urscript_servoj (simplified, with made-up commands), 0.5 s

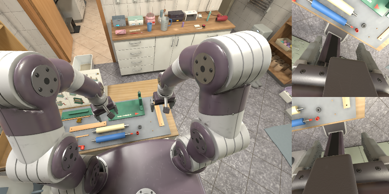R joints -8 2 16 131 0 30 8, 313 -155 1229, 0 0 -100, 0 -100 0, 94. L joints -12 10 12 131 0 27 31, 327 133 1211, -1 0 -100, 34 -94 0, 82. Torso joints 947. Base. Camera 11 -14 1811, 55 -10 -83, -18 -98 0
right: servoj([-0.1347, 0.0381, 0.2812, 2.2951, 0.0005, 0.5272, 0.1342])
right: rq_move(0)
left: servoj([-0.2011, 0.1812, 0.2008, 2.2913, 0.0058, 0.4722, 0.5420])
left: rq_move(33)
set_torso([0.947])
set_base([0.000, 0.000, 0.0000])

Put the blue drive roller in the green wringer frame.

right: servoj([-0.1352, 0.0456, 0.2876, 2.2945, 0.0002, 0.5147, 0.1350])
left: servoj([-0.0834, 0.5498, 0.4305, 2.1934, -0.0090, -0.0354, 1.1405])
left: rq_move(81)
set_torso([0.950])
